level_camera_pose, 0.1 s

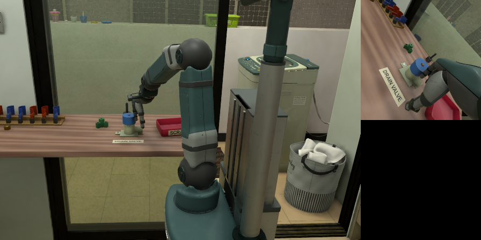R -159 538 1330, 0 100 1, -43 -1 90, 52, tips 15 -2 124, 13 84 127, 6 44 74. Base. Camera 622, 1 37 93, 100 -4 0
R460634582500600501457499590052t500500500i500500500m500500500 B500500500

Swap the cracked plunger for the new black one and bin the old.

R460635588500600500458500591059i500516498
